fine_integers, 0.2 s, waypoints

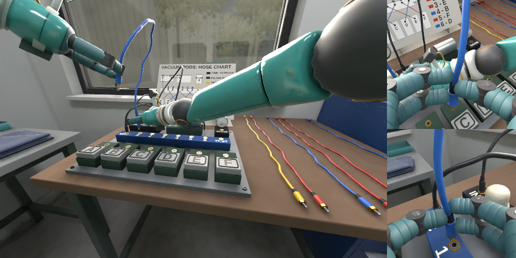R 658 210 94, 53 81 -27, 82 -56 -8, 2, tips 0 -12 129, 12 5 131, -12 9 130. L 517 160 253, 62 -59 -52, -71 -70 -5, 2, tips 0 11 129, 12 -6 132, -12 -9 131. Base. Head 0 23. Camera 201 0 251, 92 0 -39, 0 -100 0
65800,21002,9444,-18902,-9247,-13729,192,0,-1199,12903,1151,466,13068,-1152,941,13022,51667,16050,25314,22734,-9878,13122,163,0,1132,12898,1151,-602,13226,-1152,-881,13053,0,0,0,1,4025

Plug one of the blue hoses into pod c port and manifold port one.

65599,20906,8958,-18626,-9795,-14143,0,0,-159,12289,1151,-439,12548,-1151,139,12617,51669,16040,25327,22750,-9885,13010,0,0,159,12280,1151,407,12509,-1152,-104,12528,94,-21,0,3,4024
